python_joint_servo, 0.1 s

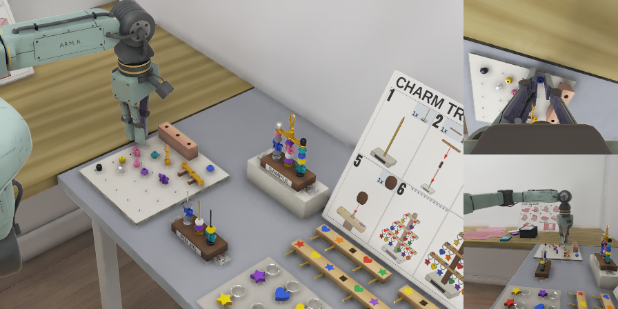R joints -62 98 92 88 -98 -88 -116, 765 179 43, 0 0 -100, 100 1 0, 12. Torso joints 612. Base. Camera -168 -657 935, 67 43 -61, 56 -83 2
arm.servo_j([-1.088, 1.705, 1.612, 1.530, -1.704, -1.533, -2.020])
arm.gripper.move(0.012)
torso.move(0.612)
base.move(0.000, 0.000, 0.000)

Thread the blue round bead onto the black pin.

arm.servo_j([-1.095, 1.756, 1.564, 1.570, -1.754, -1.576, -2.041])
arm.gripper.move(0.009)
